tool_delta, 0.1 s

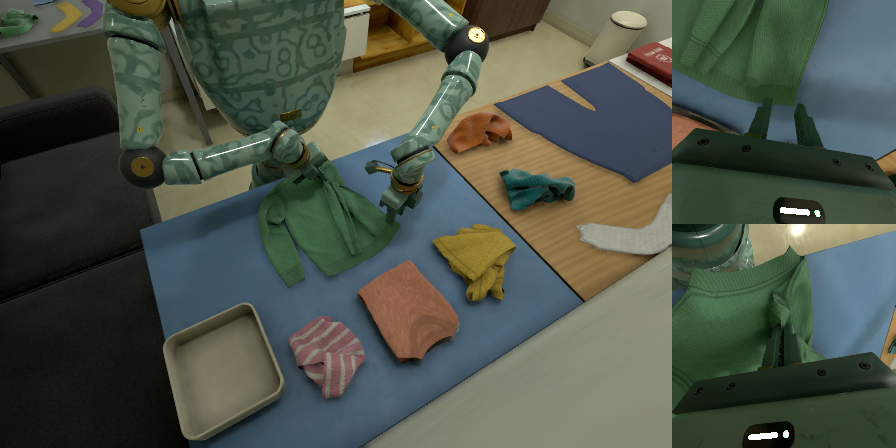R -28 718 643, 45 87 22, 77 -50 39, 3. L 166 688 494, -1 100 -1, 66 1 75, 32. Base. Camera 746, 2 83 56, 100 -2 0

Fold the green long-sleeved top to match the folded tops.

R500500500500500500497 L500500502500500500500 B500500500
